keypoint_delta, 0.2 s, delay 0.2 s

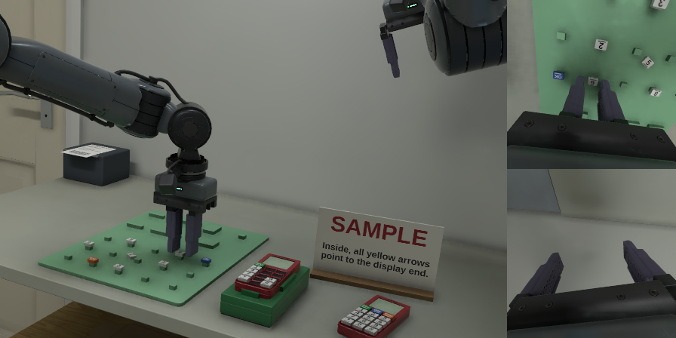R 309 42 1063, 39 91 15, -90 34 28, 94. L -90 378 950, 1 100 0, -92 1 40, 24. Base. Camera 406, 2 24 97, 100 -8 0

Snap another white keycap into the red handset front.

R500500500 L500499500515500494486500507 B500500500
